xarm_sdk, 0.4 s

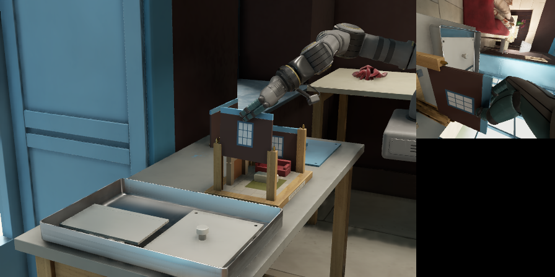R 462 470 221, 76 0 -65, 1 100 1, 1, tips 13 31 104, 17 46 105, 4 45 106. Base. Camera 38 1675 538, 38 -88 -28, -92 -40 0
arm.set_servo_cartesian([461.6, 470.4, 221.1, 179.2, 49.7, 178.9])
arm.set_gripper_position(15)
arm.move_thumb(12.8, 31.5, 104.1)
arm.move_index(17.5, 45.5, 105.2)
arm.move_middle(4.1, 45.5, 105.6)
base.move(0.0, 0.0, 0.0)

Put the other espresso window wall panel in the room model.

arm.set_servo_cartesian([464.0, 469.5, 157.8, 179.1, 48.2, 178.3])
arm.set_gripper_position(0)
arm.move_thumb(13.6, 42.5, 100.5)
arm.move_index(17.5, 39.3, 103.0)
arm.move_middle(3.7, 41.5, 103.6)
base.move(0.0, -0.2, 0.0)
